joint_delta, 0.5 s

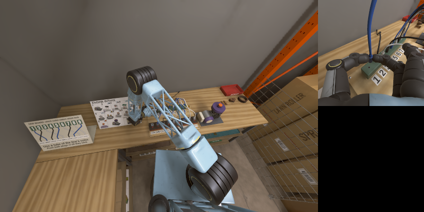R joints -40 65 10 106 80 -78 80, 666 293 136, 79 -52 -32, -55 -84 0, 6, tips 0 -17 157, 30 94 176, 0 12 160, -30 95 177. Torso joints 661. Base. Head 3 53. Camera 14 208 1004, 60 3 -80, 5 -100 0

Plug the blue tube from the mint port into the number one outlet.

R504530493478484507508494t500513493i500499500m500478486r500499500 B500500500
